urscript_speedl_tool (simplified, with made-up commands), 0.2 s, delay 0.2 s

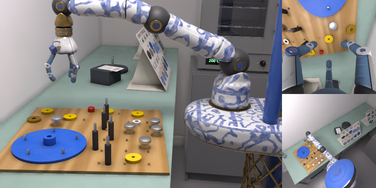R -267 346 1220, 0 100 -2, -74 1 67, 72, tips 0 -44 147, 38 22 147, -38 22 146. Base. Camera 530, 1 32 95, 100 -2 0

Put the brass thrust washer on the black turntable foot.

speedl(in_tool([0.000, 0.000, 0.000, 0.00, 0.00, 0.00]), a=5)
rq_move(125)
set_thumb([0.000, 0.000, 0.000])
set_index([0.000, 0.000, 0.000])
set_middle([0.000, 0.000, 0.000])
set_base([0.000, 0.021, 0.00])
